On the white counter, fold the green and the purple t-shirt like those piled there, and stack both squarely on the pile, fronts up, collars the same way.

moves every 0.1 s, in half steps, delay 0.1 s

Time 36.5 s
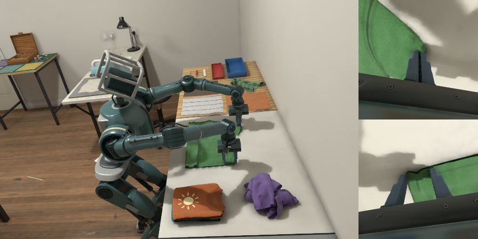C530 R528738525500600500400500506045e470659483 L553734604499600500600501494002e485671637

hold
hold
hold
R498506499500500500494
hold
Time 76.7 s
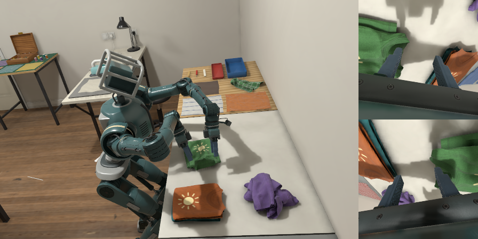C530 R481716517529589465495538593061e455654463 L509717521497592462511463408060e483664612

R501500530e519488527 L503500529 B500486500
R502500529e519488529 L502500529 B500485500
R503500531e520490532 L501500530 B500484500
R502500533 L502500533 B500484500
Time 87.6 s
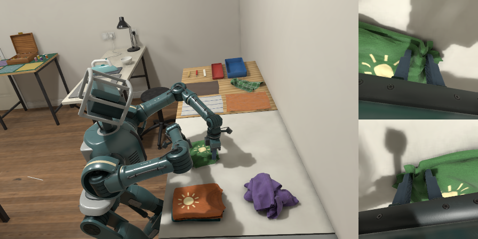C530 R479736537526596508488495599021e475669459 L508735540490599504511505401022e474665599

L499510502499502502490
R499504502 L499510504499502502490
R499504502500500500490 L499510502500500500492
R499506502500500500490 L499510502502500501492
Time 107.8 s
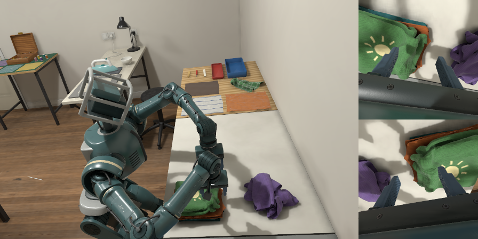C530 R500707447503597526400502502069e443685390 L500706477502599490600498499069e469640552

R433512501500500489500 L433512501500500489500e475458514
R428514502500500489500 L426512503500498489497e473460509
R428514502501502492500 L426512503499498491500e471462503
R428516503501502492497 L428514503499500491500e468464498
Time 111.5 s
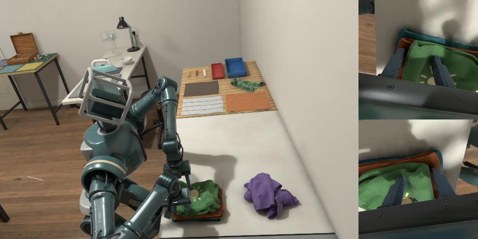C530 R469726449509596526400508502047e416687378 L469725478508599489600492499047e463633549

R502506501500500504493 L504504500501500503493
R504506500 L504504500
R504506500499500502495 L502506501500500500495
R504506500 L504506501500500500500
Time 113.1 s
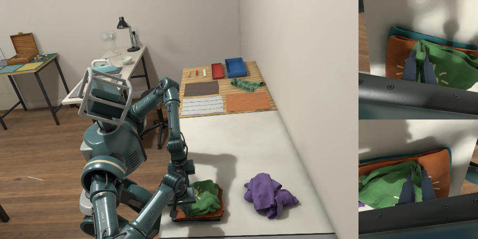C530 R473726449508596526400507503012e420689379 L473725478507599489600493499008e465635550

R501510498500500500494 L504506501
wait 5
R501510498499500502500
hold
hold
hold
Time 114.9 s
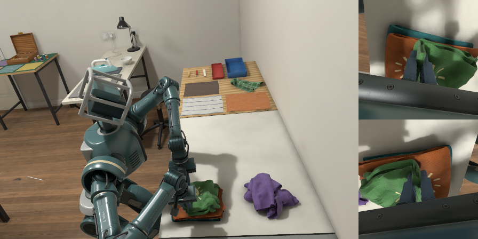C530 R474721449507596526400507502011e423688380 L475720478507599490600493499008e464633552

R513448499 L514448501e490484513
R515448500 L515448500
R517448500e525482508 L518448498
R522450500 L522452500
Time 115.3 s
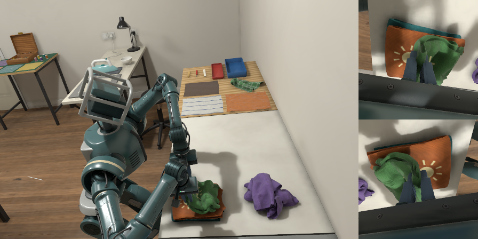C530 R477710449507596526400507502011e429685382 L478709478507599490600493499008e463631554

R526450500499498502500 L526452500499500502500
R532450500500498504500 L532450500500500504500
R537450500500500506500 L539448498500500506500
R541452499500500506500e540468524 L543452500500500506500e503506493
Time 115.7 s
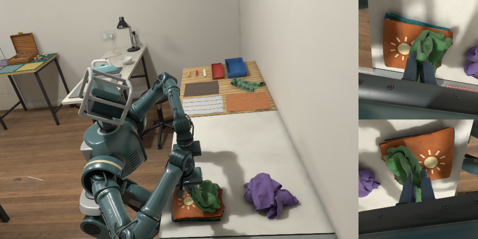C530 R484699449505596526400505502011e438682387 L484698478504599490600496499008e464631556

R543452500500500506500e532454521 L543454500500500506500e499502493
R541454499500498504500e526454521 L541456499e502508484
R539462498e522460520 L541462499501500503500e505512483
R539468498e520462521 L541468499e504512480
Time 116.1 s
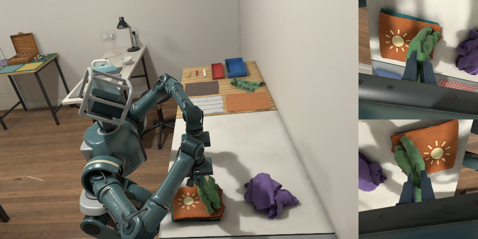C530 R492689448501597526400500501011e444673391 L493688478500599490600499498008e464633553

R539470498500500500500e518462520 L539472498
R541474499e517462522 L539474498
R539476498e515464521 L539476498
R537478500e513468520 L539480500
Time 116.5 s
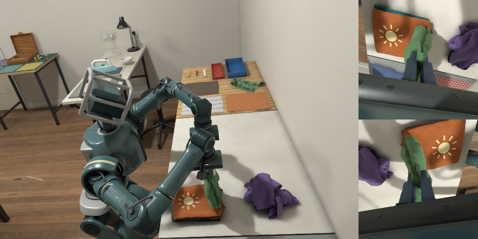C530 R501683448500597526400500501011e448665396 L501682477500599490600500498008e465636547

R534480501e513476520 L534480501
R528486500e512482518 L528484500
R522488500e509484514 L522488498
R512494498 L513494499
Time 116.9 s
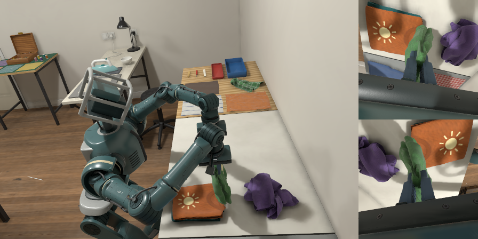C530 R508680448500597526400500501011e450660400 L508678477499599490600500499008e465639542

R504498500
hold
hold
hold
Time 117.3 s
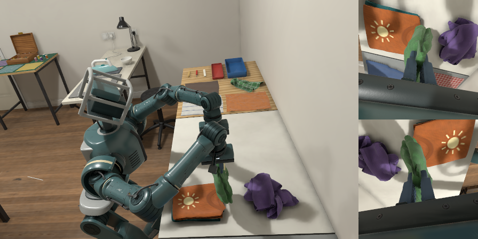C530 R509679448500597526400500501011e451660400 L509678477500599490600500499008e465639541

hold
hold
hold
hold
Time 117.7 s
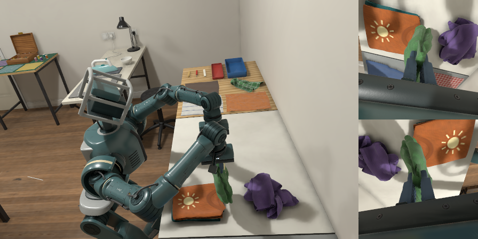C530 R509679448500597526400500501011e451660400 L509678477500599490600500499008e465639541

hold
hold
hold
hold
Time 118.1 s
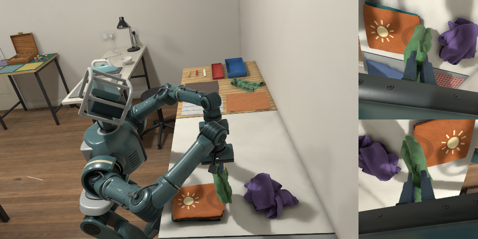C530 R509679448500597526400500501011e451660400 L509678477500599490600500499008e465639542

hold
hold
R496510500 L497510501
R493522501 L493522501
R489530500 L488532502
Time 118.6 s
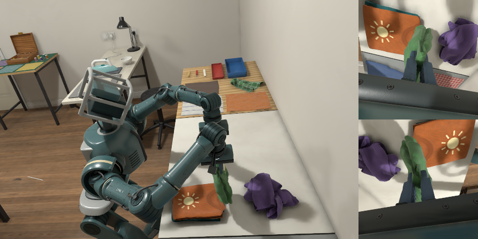C530 R508681448501597526400500501011e450661399 L509680477500599490600500499008e466639543

R487532501 L484534502
R480532501 L480532503
R473530502501500498500 L473528502499500497500
R468528500500502496500 L468526500500500496500
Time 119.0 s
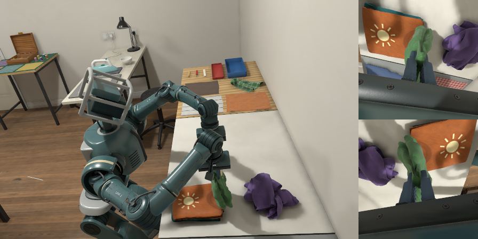C530 R504688448501597526400501501011e447665395 L505687478501599490600499499008e467638549

R463528500500502494500 L461528500500500494500e491480522
R461530500 L460530499500500496500e488480519
R459532501500500496500 L459532501500500496500
R459532501500500496500 L461532502500500496500
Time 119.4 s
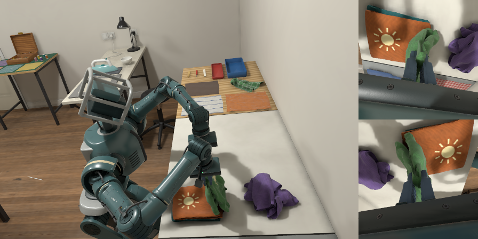C530 R496694449505597526400505502011e440669389 L496693478505599489600495499008e465634553

R459532501500500496500 L458532503
R457534500501500496500 L456534502501500496500
R459536501501500496500 L457536500501500496500
R457540500500500496500 L455540499500500496500e487486499
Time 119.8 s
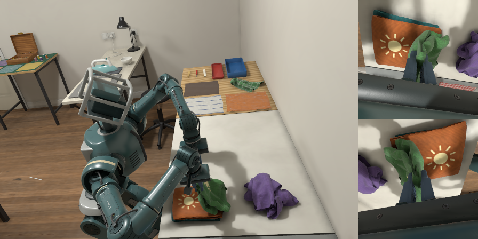C530 R487702449509596526400508503011e432673384 L487701478508599490600492499008e464632555

R457542500500500496500 L457540500500500496500
R457542500500500496500 L457542500500500496500
R460542499500500496500 L459542501500500496500
R463542500500502496500 L461542502500500496500
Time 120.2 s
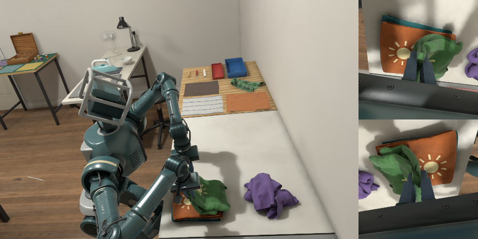C530 R478711449512596525401512503011e423676380 L478710478512599489599488499008e461629554

R468540500501502496500 L465538501500498496500
R470538499500500496500 L470538501e488492480
R472534500 L474534500501500496500
R476530501500500496500 L476530501
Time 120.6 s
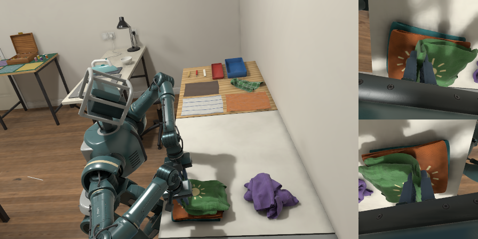C530 R471719449515596525401515503011e416678378 L472718478515598490599485500008e459628550

R478530500 L476530501500500496500
R481526499 L480526501
R487518501501500498500 L487518499
R494510500 L494510500
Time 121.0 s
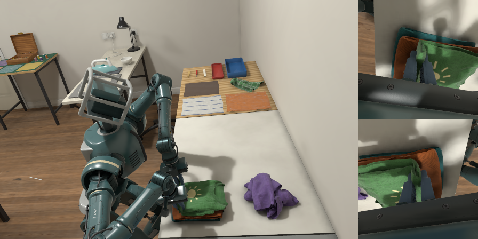C530 R467724449517595526401517503011e411680377 L468723479517598489599483500008e458628547

hold
hold
hold
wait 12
R497502501499500502500 L498500499500500500510
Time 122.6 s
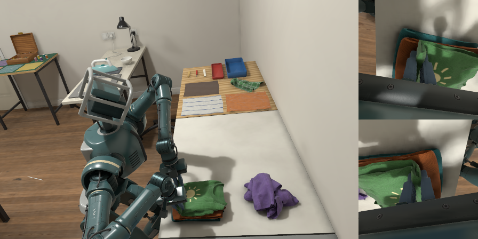C530 R467724449517595526402517503011e410680377 L467723479517598489599483500008e458628547

R496502500499500504510 L496500500501500503512
R494500500500500504500 L494500500500500504500
R494500500500500506511 L494500500500500506510
R492500499500498506500 L492500499499500508500
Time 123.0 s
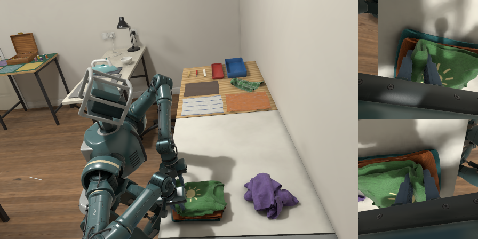C530 R466724449514596525401514503029e411680377 L466723479514598490599486500028e459628548

R491500501501498509511 L491500501501502509512
R489498500501500509500 L489500500501502509500
R489498500501500509512 L489500500501500509512
R489498500501498509500 L489500500501500509500
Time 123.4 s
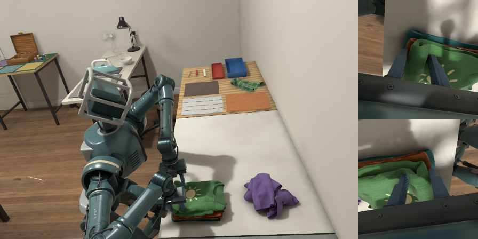C530 R463724449508596526400507503049e412680377 L464723479507599490600492499049e461631549

R489500500499498508511 L489498500501500509511
R489500500499498508500 L489498500498500510500
R489498500501498509500 L487498499498500510500e506504507
R487494501500498511500 L485496500500502511500
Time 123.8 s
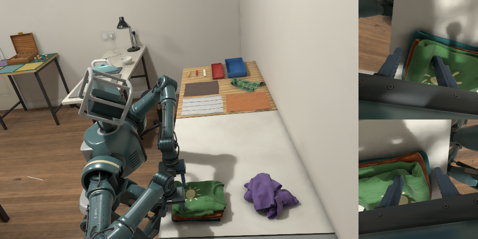C530 R461724449501597526400501501060e413680377 L462723479500599489600499499060e463632551

R485492500500500511500 L485492500500502511500
R485488500500500511500 L487488501501500509500
R488482502501500509500 L489482500501500507500
R496474500 L496474500500500504500
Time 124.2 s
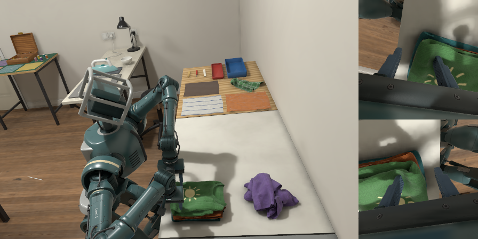C530 R458721449494596526400494501060e414679377 L459720479494599490600506498060e464633552

R502468501500500500500e506486502 L502468501
R506458500e507482503 L506458500499500497500
R511450500499500497500 L511450500
R513448501499500497500 L513448501501500496500e487484512
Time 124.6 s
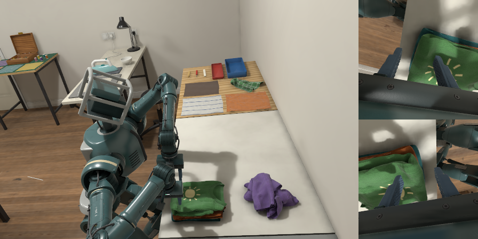C530 R459713449495596526400494501060e416676378 L460712479494599489600506498060e463631555

R513450501501500496500 L515448500e486480507
R511456500 L512456498499500497500
R509466499 L509468499499500497500
R504482500498500499500 L506484500
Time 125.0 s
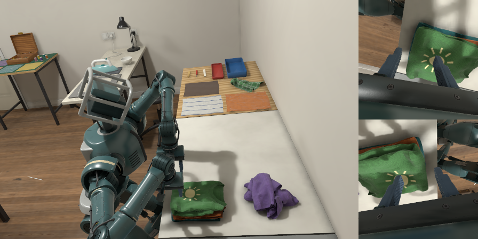C530 R462703449496596526400496501060e419673379 L462702479496599489600504498060e461628557

hold
hold
hold
B501498500
B504491500
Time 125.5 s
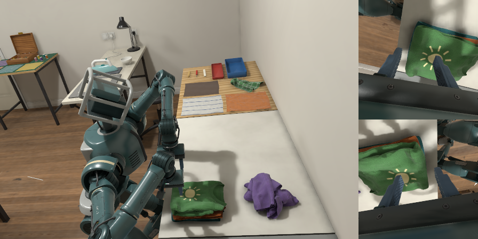C530 R462703449497597525400496501060e419673379 L463702479497599490600503498060e461628557

B508483500
R501502498 B510476500
B512472500
B511473500
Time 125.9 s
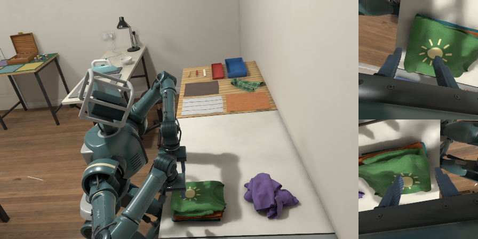C530 R465703441497597525400496501060e423673370 L465702471497599490600503498060e464628548

B509478500
B506487500
hold
hold
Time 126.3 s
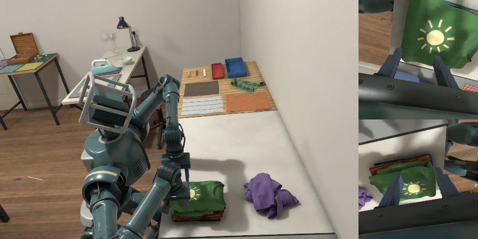C530 R468703433497597526400496501060e425673363 L468702462496599490600503498060e467628541

hold
hold
hold
hold
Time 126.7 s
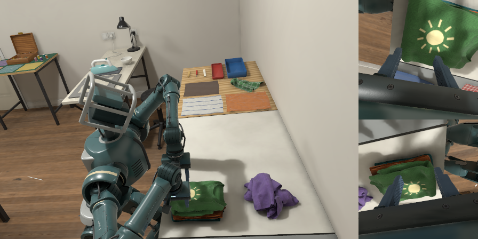C530 R468703433497597526400496501060e425673363 L468702463497599490600503498060e467628541

R514500501499500497500 L510502506
R530500501 L522502511501500498500
R542502504497502497500 L531504514501500496500
R550502505496502494497 L536504519501500496497
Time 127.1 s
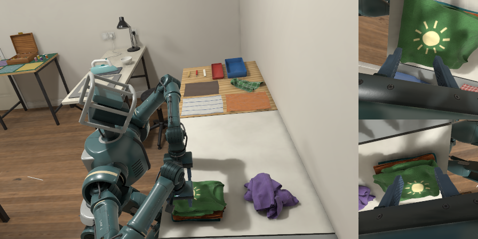C530 R473703434499597524400498502060e429673365 L472702465498599490600502498060e468629543

R558502506497502492500 L541506521501500496500
R565502504497502492500 L547506523503500497500e507506514
R569502504495502491500 L551506524503502497500e506506513
R573502505496502490500 L554506528502502494500
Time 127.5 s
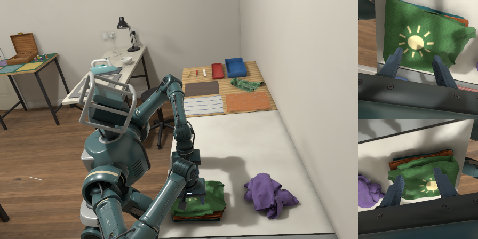C530 R486703435504598521400503503057e438672368 L482703469500600492600500497057e470630546

R577502507496502490500 L555506529502500494500
R579500506494502489500 L557508529502500494497
R582502505494502489500e541490527 L559508530504502495497
R584502505496504490497e543488532 L561508531504502495500
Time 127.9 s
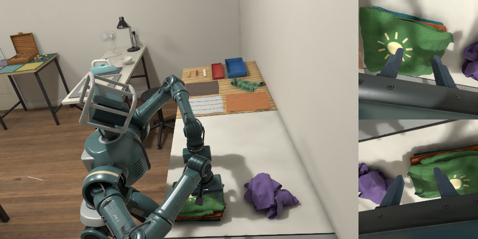C530 R503704436511598517401511504057e447670374 L494705476503600494600496497054e472633550

R584502505496504490500e539492531 L562506529503500493500
R583502507494502487500 L561508531503500493500
R581502507494502489500 L559508530504500495500e508510507
R581502507496502490500 L557506529504502495500e507510505
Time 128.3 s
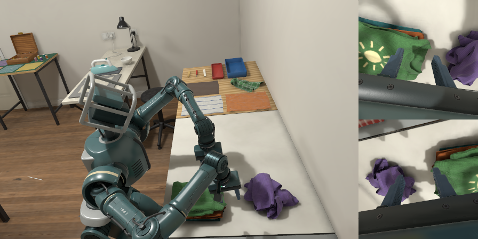C530 R521704437519597513402518505054e456669381 L507707482508600496600492496054e474636552

R577502507496502490500 L554506528502502494500e509512506
R573500505496502490497 L552506527502500494497e509514506
R569500506496502490497 L551506524502500494500e509512504
R561502503497502492500 L546506520e508512501
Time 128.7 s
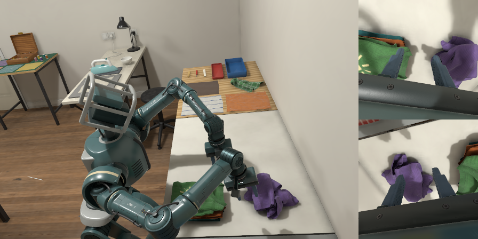C530 R537705438526596510403525506051e464668390 L518708487511599498599489495051e476639553

R554502504497502492500 L539506520501500496500
R548502504497502492500 L536504519503500497500
R540500503498502495500 L529502514501500496500
R532500502498502495500 L522502511501500496500
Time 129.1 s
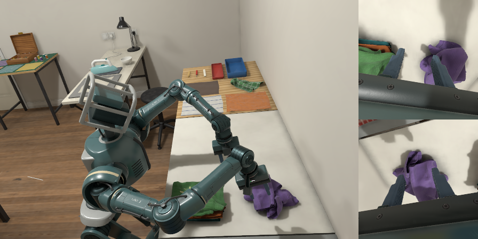C530 R547705439530595507405529506051e468668396 L526709491513599499599487495051e478641553

R517500500 L512502507
hold
hold
R500500500
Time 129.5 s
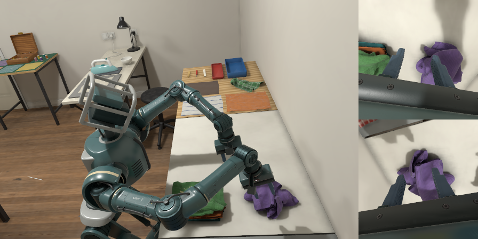C530 R549705439531595507405531507051e469668397 L527709492514599499599486495051e478642553

R501500503500500500497 L499500502
R502506505 L497496512
R503514508498500499496 L495492524499500502500
R506520513496500500500 L493490534
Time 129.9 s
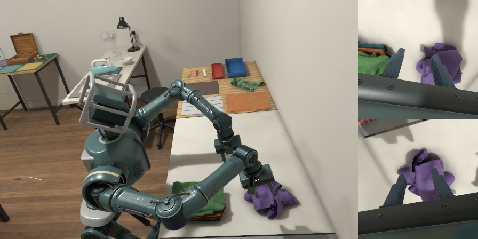C530 R550707440531595506405531507045e470669398 L527708494514599499599486495051e477641556

R507522516 L490488541
R508526518496502500500 L489486549501500503500e486486542
R509530516496502500495 L489484554e482486545
R508530518496500500500 L488484558501500503500e483488549
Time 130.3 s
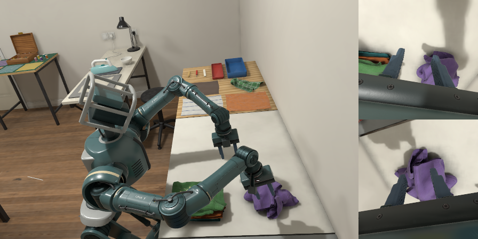C530 R551712443531595503405531506040e472670402 L525705504512599499599488495051e475639565

R508528518496500500497 L487484559501500503500e479490552
R506526517496500500500 L487484559e480492550
R507526516496502500500 L487484559499500504500e478496549
R506520511496502499500 L488484558
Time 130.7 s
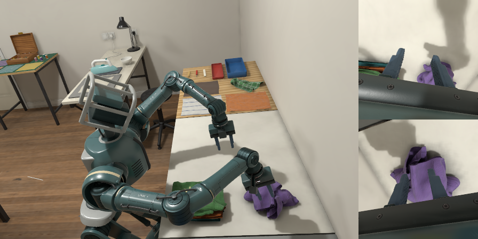C530 R553718447531595499405531506037e474672405 L522702517511599499599489495051e470637576

R504514510 L489484554501500503500
L492486548501500503500
R500502500499500502497 L491488544
L492490536
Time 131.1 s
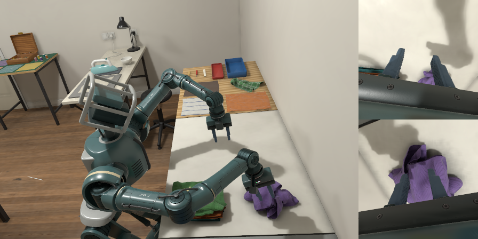C530 R554720448531595498405531506034e475673407 L520699528509600499599491495051e466637585

R500500500 L494492526
L497496514501500503500
hold
hold
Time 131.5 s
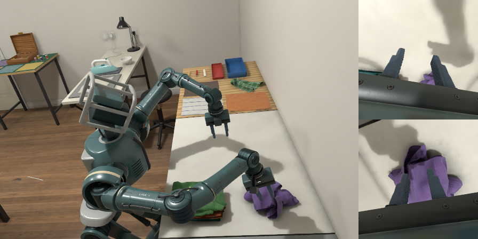C530 R554720448530595498405530505034e475673407 L520698531508600499600492495051e465638587

hold
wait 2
R497510501
R496522500
R496526500
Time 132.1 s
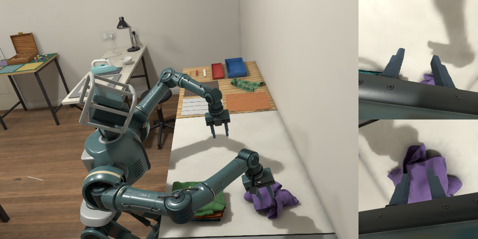C530 R553722448530595498405530505034e475674406 L519698531508600499600492495051e465638587

R498524499
R503516499
R507508499
R513502501
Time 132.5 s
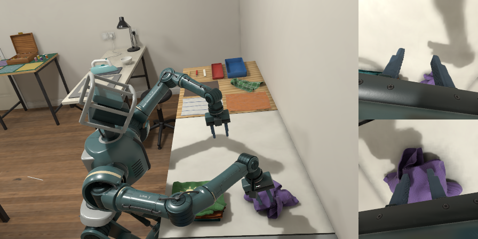C530 R553725448530595498405531505034e475675406 L520698531508600500600492495051e465638587

R515500500
R515502500
R513504499
R509508499
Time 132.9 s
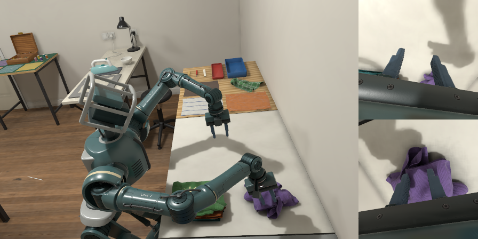C530 R556726448530595498405530505034e476676409 L519698531508600500600492495051e465638587

R504510501
R502514501
R500514500
hold
